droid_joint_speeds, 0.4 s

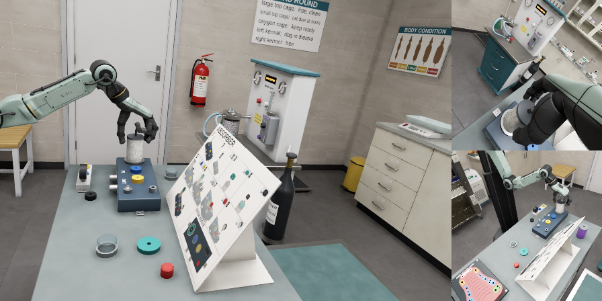R joints -46 16 104 5 -84 -6, 459 442 135, 0 0 -100, 60 80 0, 72, tips 20 10 149, 31 101 150, 8 101 150, -13 48 79. Torso joints 791. Base. Camera 1038 -528 524, -23 92 -33, 95 29 15

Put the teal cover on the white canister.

[0.00, 0.06, 0.09, 0.00, -0.15, 0.01, 0.38, 0.000, 0.000, 0.000, 0.000, 0.000, 0.000, 0.000, 0.000, 0.000, 0.000, 0.000, 0.000, 0.000, 0.000, 0.000, 0.000]
